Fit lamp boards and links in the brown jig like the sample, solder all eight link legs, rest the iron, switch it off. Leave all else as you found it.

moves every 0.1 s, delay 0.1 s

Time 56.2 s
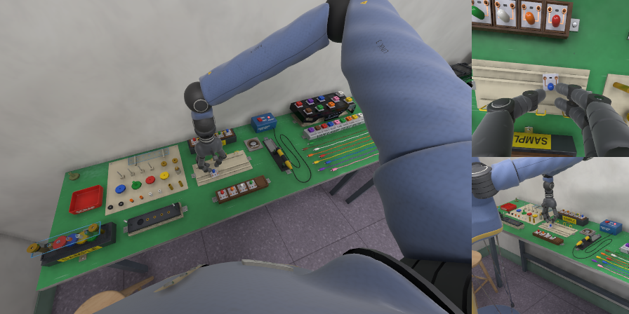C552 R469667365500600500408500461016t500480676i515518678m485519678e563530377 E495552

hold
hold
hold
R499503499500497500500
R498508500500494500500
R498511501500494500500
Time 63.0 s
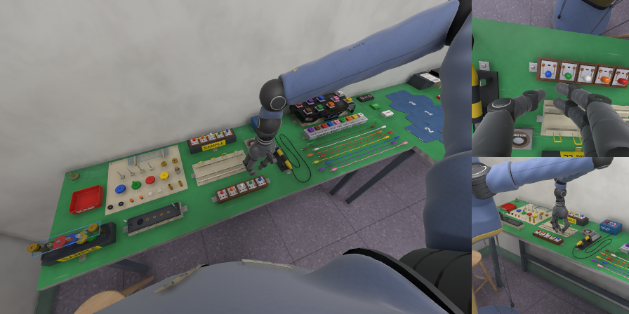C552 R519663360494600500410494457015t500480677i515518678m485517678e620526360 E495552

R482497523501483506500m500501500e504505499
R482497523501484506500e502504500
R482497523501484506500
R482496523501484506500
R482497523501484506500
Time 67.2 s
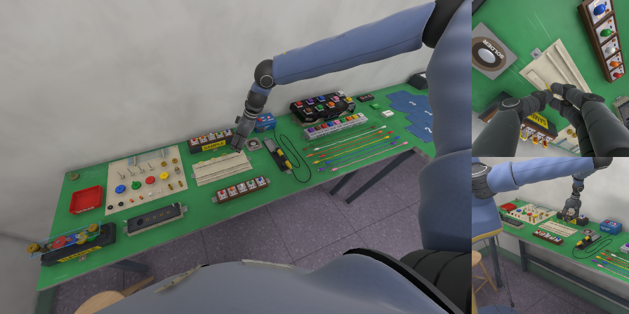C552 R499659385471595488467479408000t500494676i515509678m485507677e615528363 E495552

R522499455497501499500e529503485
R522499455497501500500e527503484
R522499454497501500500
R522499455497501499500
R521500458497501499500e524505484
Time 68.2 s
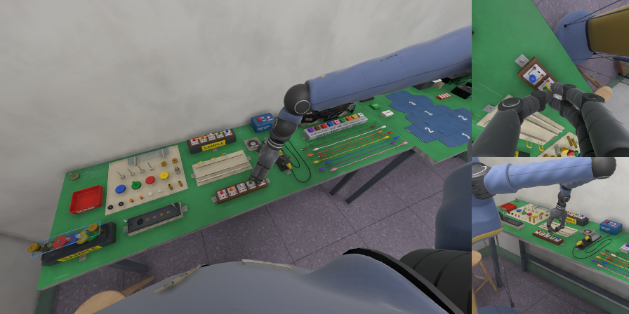C552 R519662347472595483464473411000t500494676i515509678m485507677e638531349 E495552

hold
R499499499
hold
R499499499
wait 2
R500503500
R501506500500499500500
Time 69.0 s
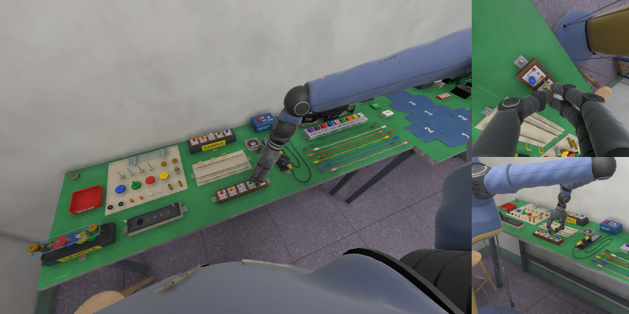C552 R519663346472594482464472411000t500494676i515509678m485507677e639532349 E495552

R500506499
R499505499i500493497
R499505499
R499505499
R499504499
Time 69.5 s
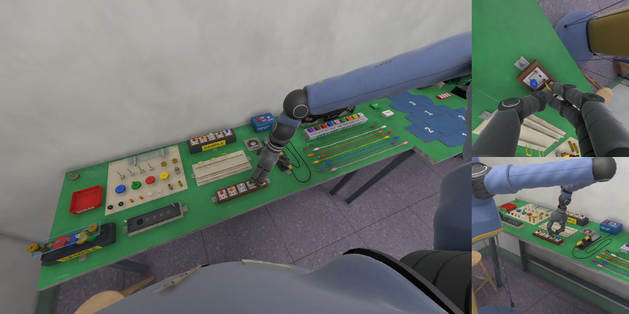C552 R519667347472594482465472411000t500494676i515509677m485507677e638535350 E495552

R499502499
R499500499
hold
hold
R499500500t500502499i500497499m500498500
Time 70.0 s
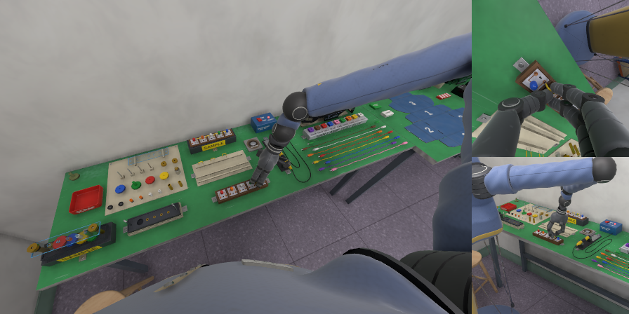C552 R519668347472594482465472411000t500494676i515509677m485507677e638536350 E495552

Rt500501500i500499500m500499500
Rt500499500i500502500m500502500
R499499499t500497500i500503500m500503500
Rt500496500i500504500m500505500
Rt500490500i500507500m500507500
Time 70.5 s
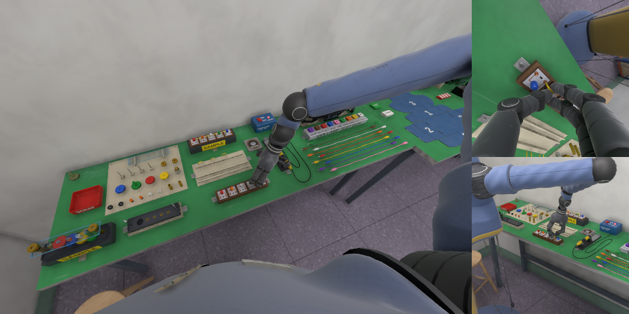C552 R519669347472594482465472411000t500492676i515511678m485509677e638536350 E495552

Ri500505500
Ri500502500m500504501
R499497499t500496500i500502500m500504501
R499490499
R498482500e503488496
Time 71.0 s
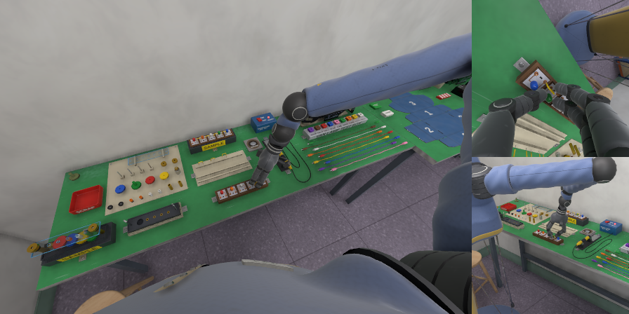C552 R519668347472594482465472411012t500482676i515517678m485516678e638536350 E495552

R494479504
R488482510501499500500m500501500
R479490520
R471496528501499500500
R467498533502499500500e469498520
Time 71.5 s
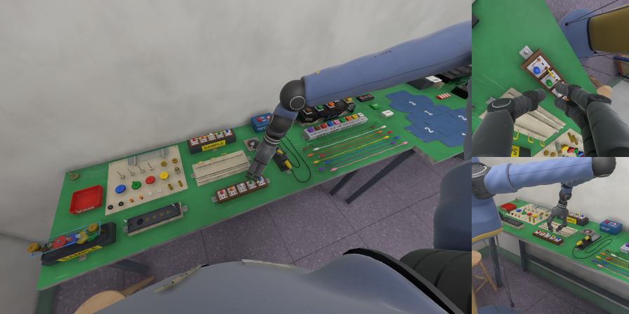C552 R514660352472594483465473410015t500481676i515518678m485518678e634530352 E495552

R466498534503500501500e470497518
R466498533503500501500e470499517
R467498533503499501500e470501516
R466498533503499501500e468503516
R466498533e469502515
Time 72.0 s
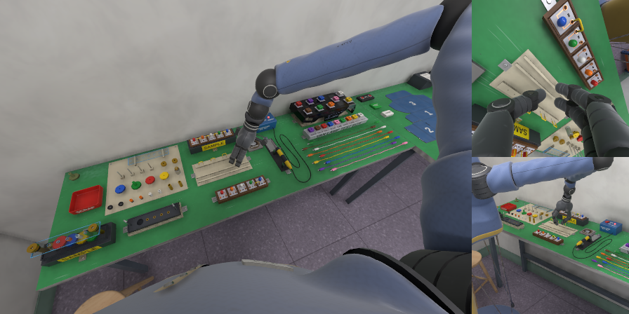C552 R498660369472595485467476409015t500480676i515518678m485518678e616529362 E495552

R470500530503500500500
R475502524
R484506515502500501500
R492510507
R497508502
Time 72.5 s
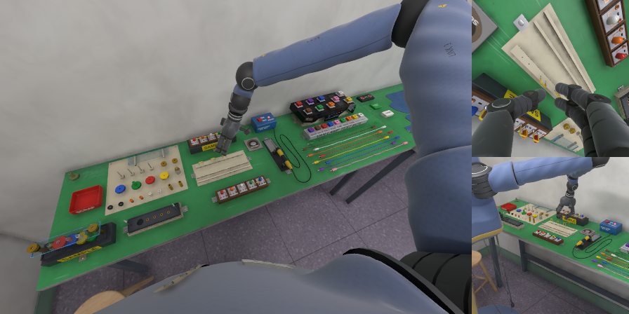C552 R482660385471595488468478408015t500480676i515518678m485518678e601530369 E495552

R499504499
R499501499
hold
hold
hold
hold
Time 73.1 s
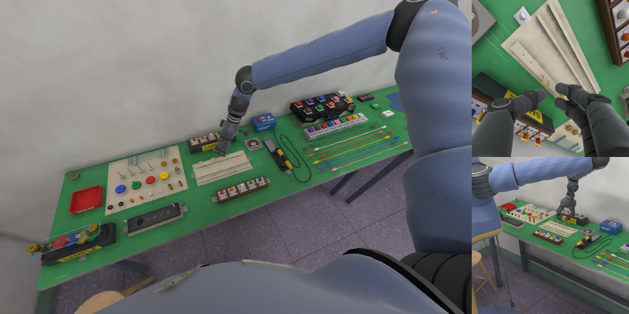C552 R481664387471595489468479408015t500480676i515518678m485518678e601533370 E495552

R498504501
R497509502
R497511502
R498509502501499500500
R499507500
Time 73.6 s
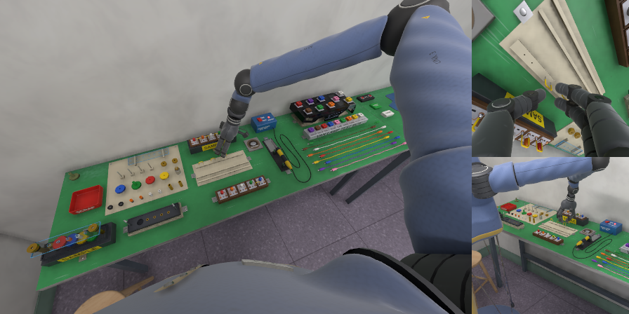C552 R480668388471595489468479408015t500480676i515518678m485518678e599535370 E495552

R499504499t500503500i500497500m500496500
R499502499t500504500i500496500m500495500
Rt500504500i500496500m500495500e496498501
Rt500504500i500496500m500495500
Rt500504500i500496500m500495500
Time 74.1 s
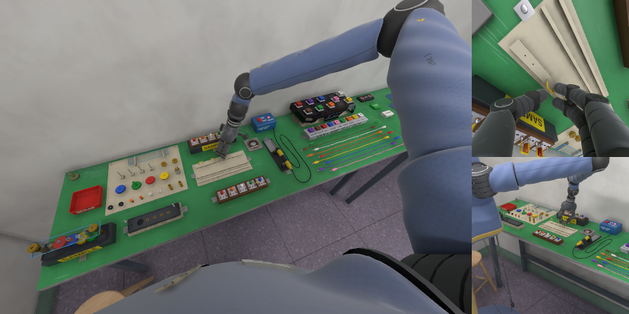C552 R480671388471595489469479407007t500484676i515514678m485514678e598537371 E495552

R500500498t500504500i500496500m500495500
Rt500504500i500496500m500495500
Rt500504500i500495500
Rt500501500i500499500
Rt500504498i500497498m500496498
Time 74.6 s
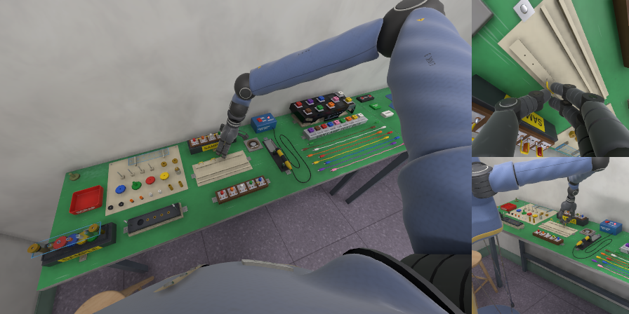C552 R480671388471595489469480407000t500490676i515509678m485507678e598536371 E495552

Rt500506497i500495498m500495498
R499498499t500506497i500495498m500495498
R499493499
R499486499i500495498
R500477498
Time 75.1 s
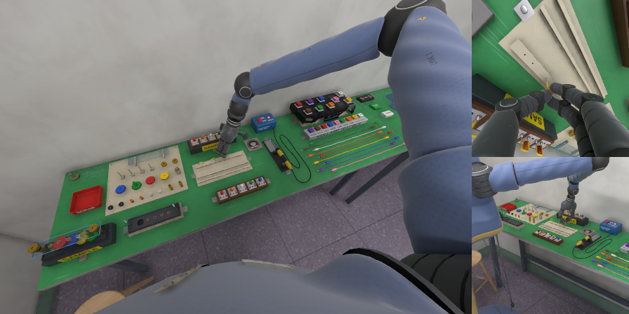C552 R480669388471595489469479407000t500492675i515508677m485504677e598536371 E495552

R501472496
R506477487499501499500
R513487475498501499500
R520494466498501500500e526496489
R525497459498501500500
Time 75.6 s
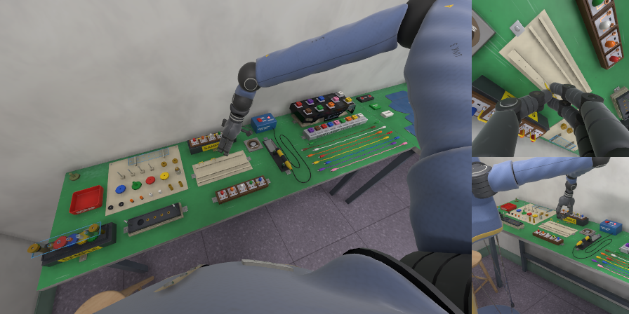C552 R484659382471595488468479408000t500492675i515508677m485504677e604530368 E495552

R527498455497501499500
R527499455497501499500
R526500455497501499500e529503486
R525499456497501499500e529502485
R524499459497501499500e527503485
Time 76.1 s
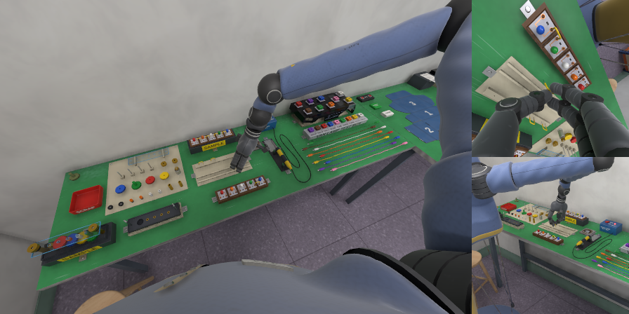C552 R500659357471595485465475410000t500492675i515508677m485504677e620529360 E495552

R522501463497501499500e525504486
R515505474e517507491
R508510485498500500500e508509496
R503509493e505508498
R500505497
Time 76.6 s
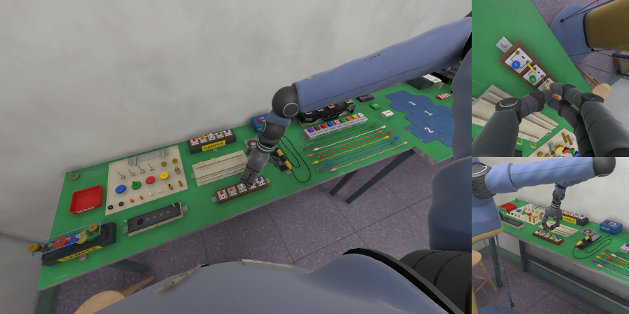C552 R509662343471594482464472411000t500492675i515508677m485504677e630532355 E495552

hold
R499499499
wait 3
R499503499501500500500
R499506499502499500500
R499506499502499500500
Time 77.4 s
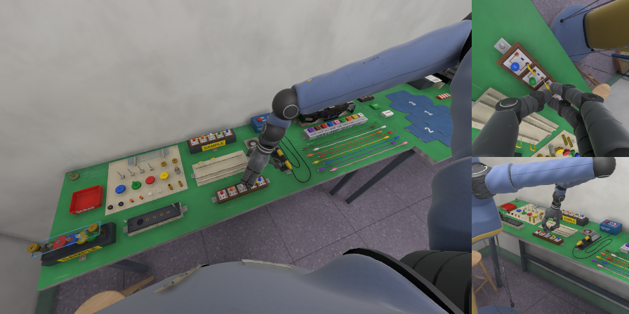C552 R509663342471594482464472411000t500492675i515508677m485504677e630533355 E495552

R499504499
R499504499
R499505499i500495498
R499505499
R499503499
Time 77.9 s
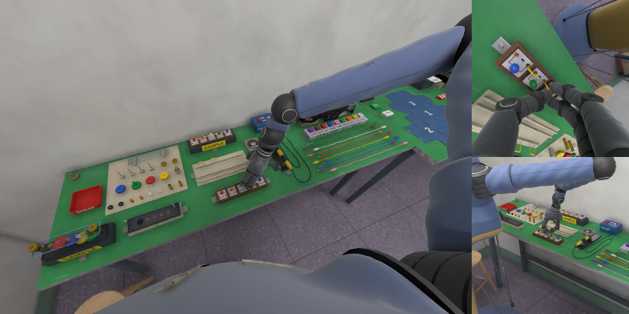C552 R509667342471594484465474410000t500492675i515508677m485504677e630536356 E495552

hold
hold
hold
Rt500502499i500498499m500498499
R499500500t500499500i500499500m500499500
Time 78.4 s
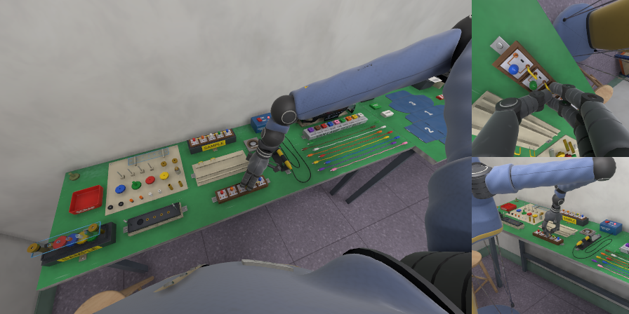C552 R509668342471594484465474410000t500492675i515508677m485504677e630537356 E495552

Rt500498500i500502500m500502500
Rt500498500i500503500m500503500
Rt500497500i500504500m500505500
Rt500493500i500506500m500509500
Rt500494501m500509501
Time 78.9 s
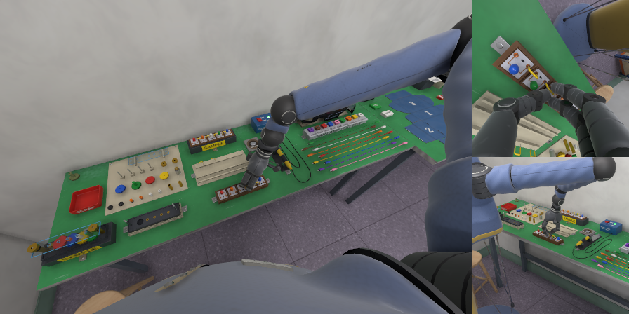C552 R509668342471594484465474410000t500488675i515511677m485508677e630537356 E495552

Ri500504501
Rt500498501
R500498499t500497500i500504500m500504500
R499490499t500497500i500503500m500503500
R498481499
R493479504e501487498
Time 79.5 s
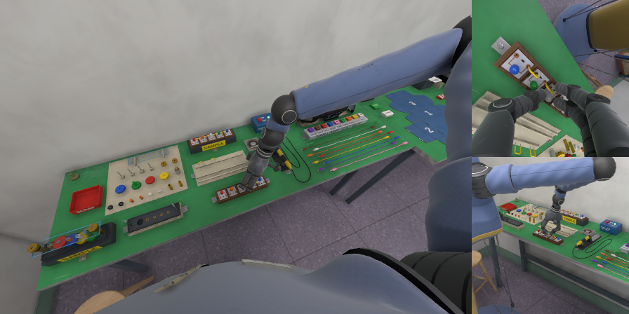C552 R509667343471594484465474410014t500481676i515518678m485518678e630536356 E495552

R486483510e491487504
R476489520501499500500e480491511
R468496527502499500500e473497516
R464500531502499500500e468500518
R463499531502499500500e468500517
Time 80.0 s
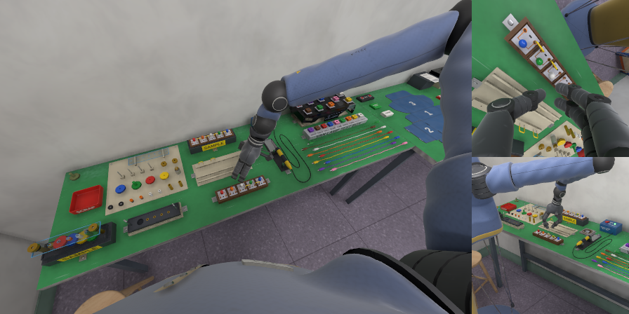C552 R499660351471595485465475410016t500480676i515518678m485518678e621530360 E495552

R463498532e466501516
R463499532502500501500e468502514
R464499531503499501500
R464499531503499500500
R466498529503500500500
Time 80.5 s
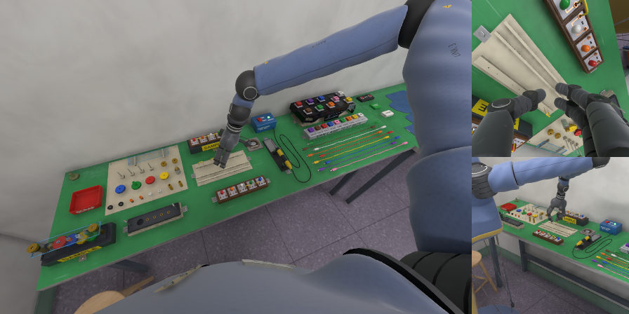C552 R482660367471595486467477409016t500480676i515518678m485518678e602530369 E495552

R471501525
R481506516502500501500e481506506
R490510507
R497508502
R500504499
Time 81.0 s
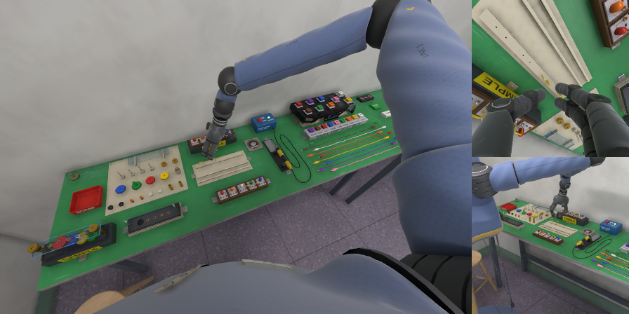C552 R467663380471595489468479408016t500480676i515518678m485518678e589532373 E495552

R499500499
hold
R499499499
hold
hold
R499507499
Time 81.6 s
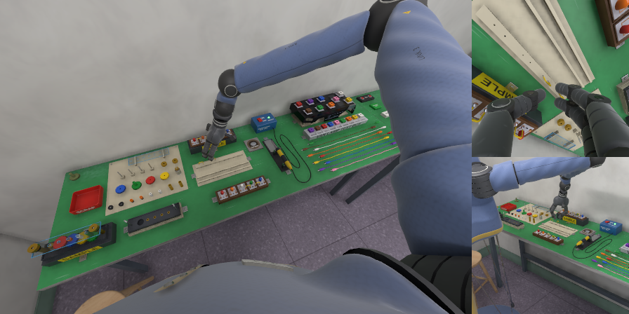C552 R467664381471595489468480408016t500480676i515518678m485518678e589533373 E495552

R499514499500499499500
R499514499
R499510499500500500500t500504500i500496500m500496500
R499505499i500495500m500495500
R499501499t500504500i500495500
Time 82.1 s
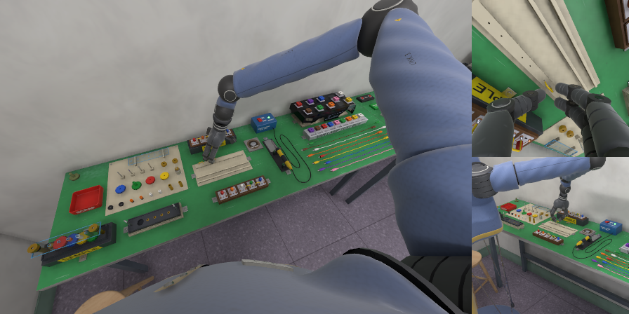C552 R467670381471595489468480407014t500481676i515518678m485518678e587538374 E495552

Rt500504500i500495500m500495500
Rt500504500i500495500m500495500
Rt500504500i500495500m500495500
Rt500504500i500495500m500495500
Rt500504500
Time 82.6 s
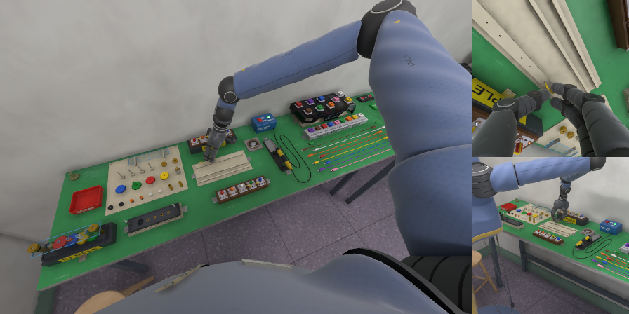C552 R467671381471595489468480407000t500488676i515510678m485510678e587538374 E495552

Rt500502499i500497499m500498499
Rt500505498i500495498m500496498
Rt500506497i500494497m500495498
R500498499
R500493499t500506498i500494498
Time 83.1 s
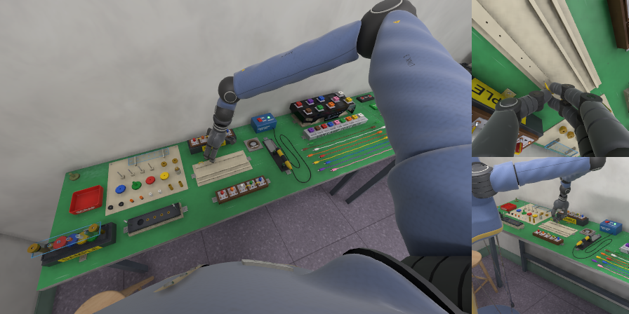C552 R467671381471595489468480407000t500491676i515507678m485505677e587538374 E495552

R499486499i500494498
R499478498e504484497
R501474496i500493497m500496498
R508478487499500499500
R516486478498501500500
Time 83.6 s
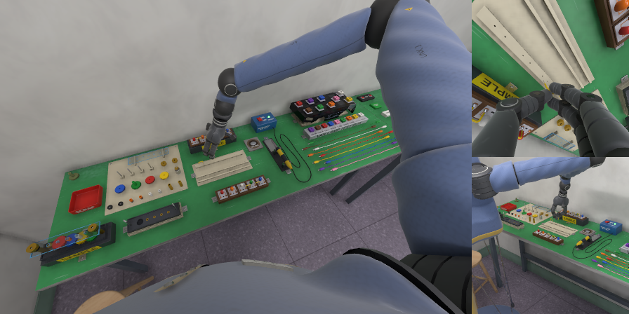C552 R467661380471595489468480407000t500492676i515507678m485505677e589531373 E495552

R523494468498501500500
R528497461498501499500e530499491
R529499458497501499500e531500490
R529499458497501499500e532502489
R529499458497501499500e532503488
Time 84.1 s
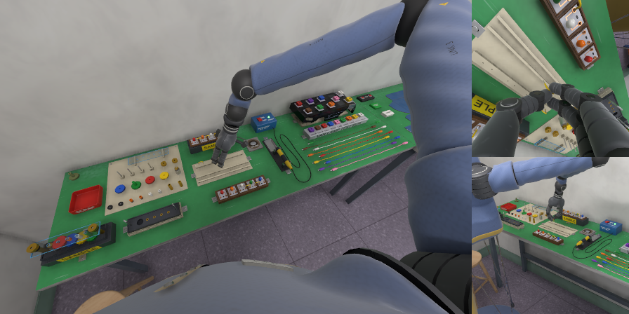C552 R480658363471595487466477409000t500492676i515507678m485504677e603529368 E495552

R529499458497501499500e530503488
R527500461497501499500e529503488
R524501466497501499500e524504489
R517506476e519509492
R508510486e511511497
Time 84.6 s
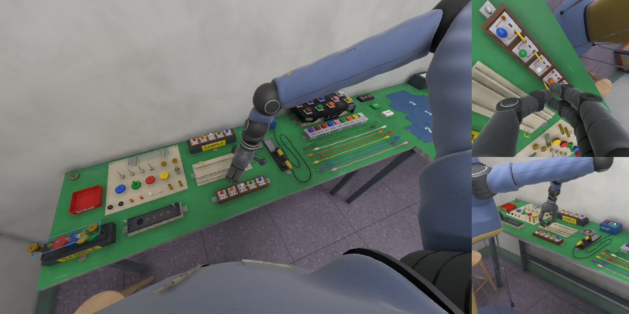C552 R495659344472595484464474411000t500492676i515507678m485504677e618531362 E495552

R503509493499500500500e503507499
R500504498e502503499
hold
hold
hold
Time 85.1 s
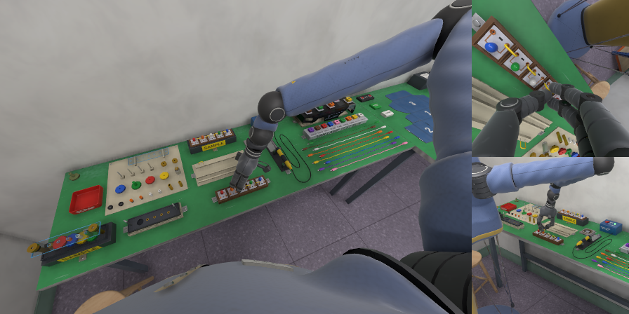C552 R499663338472594482463472411000t500492676i515507678m485504677e620534361 E495552

R499499499
hold
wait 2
R499502499
R499506499500500499500
R499506499
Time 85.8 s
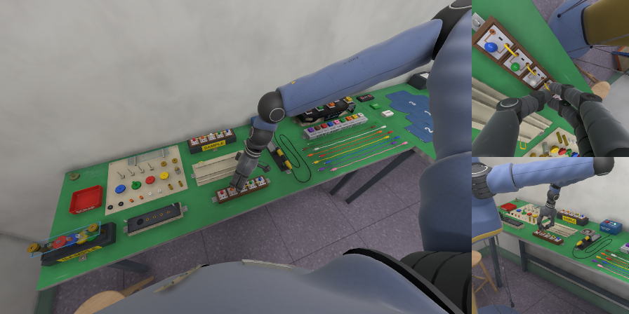C552 R498664338472594482463472411000t500492676i515507678m485504677e620534362 E495552

R498505499
R499504499
R499505499500500500500
R499504499
R499503500
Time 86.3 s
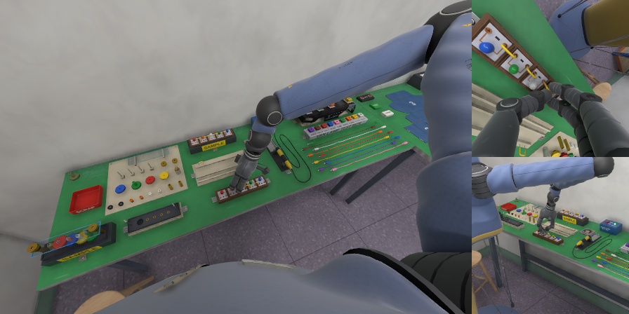C552 R498667338472594482463472411000t500492676i515507678m485504677e618537363 E495552

hold
hold
hold
hold
Rt500503499i500496499m500498500
R500500499t500499500i500499500m500499500
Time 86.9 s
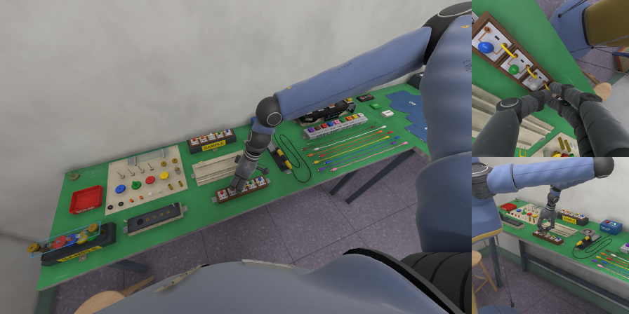C552 R498668338472594482463472411000t500492676i515507678m485504677e618538363 E495552

Rt500498500i500501500m500501500
Rt500497500i500503500m500503500
Rt500497500i500504500m500505500
Rt500493500i500509499m500509500
Rm500508500
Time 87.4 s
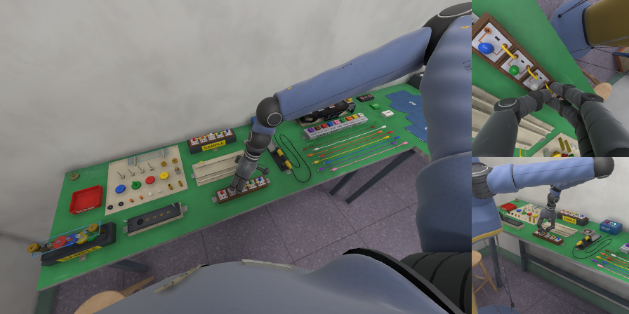C552 R498668338472594482463472411000t500488676i515510679m485507677e618538363 E495552

Ri500505500m500506501
R499497499t500496500i500504500m500506501
R499489499
R497481500i500502500
R492480504
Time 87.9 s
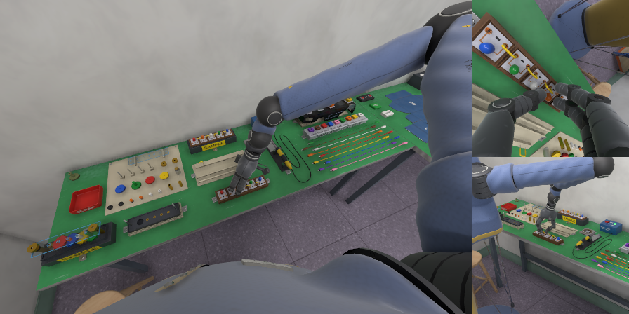C552 R498666338472594482463472411014t500481676i515518678m485517678e619537362 E495552

R484483510501499500500e489487504
R474490519e480491509
R465496527502499500500e471497513
R462499529502499500500e467500514
R461499530503499501500e467499513
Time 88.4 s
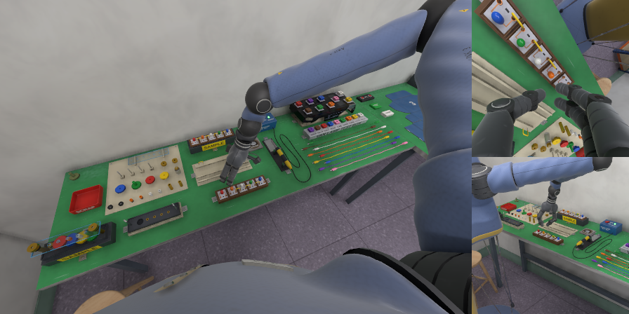C552 R488659347472595483464474410016t500480676i515518678m485518678e609531366 E495552

R461499530503499501500
R461499530503499501500
R461499530503499501500
R461499529503499501500e465501509
R464500527503499500500
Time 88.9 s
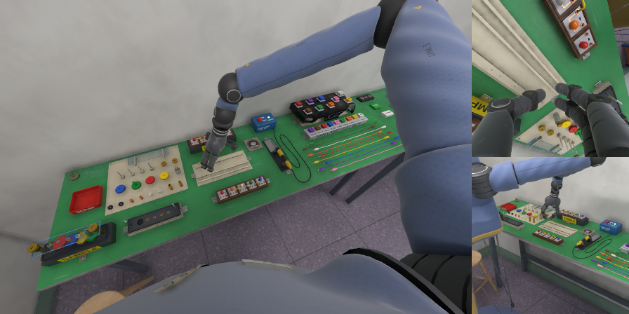C552 R469660362472595486467476409016t500480676i515519678m485518678e589531373 E495552

R468501524
R478506516502500501500
R489510508
R496508503
R499504500501500500500
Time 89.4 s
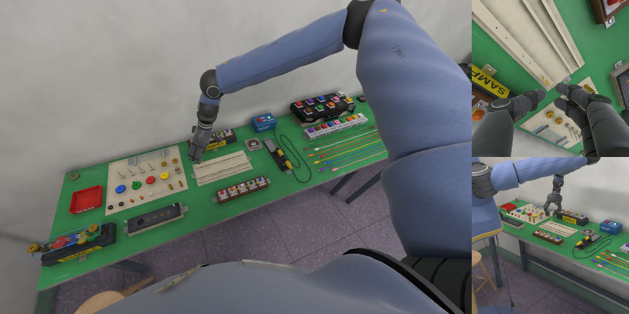C552 R453663375472595488468479408016t500480676i515518678m485518678e576534376 E495552

hold
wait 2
R499499499
hold
hold
R499507498
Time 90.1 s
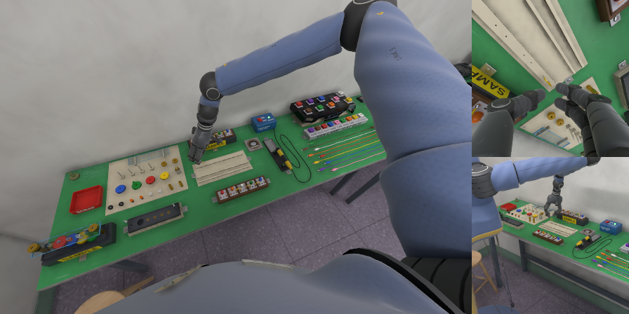C552 R452664375472595489468480407016t500480676i515518678m485518678e575535376 E495552

R498514498
R498514498
R499509499t500503500i500497500m500496500e499507501
R500505499t500504500i500496500m500495500e499503500
R499502499t500504500i500496500m500495500
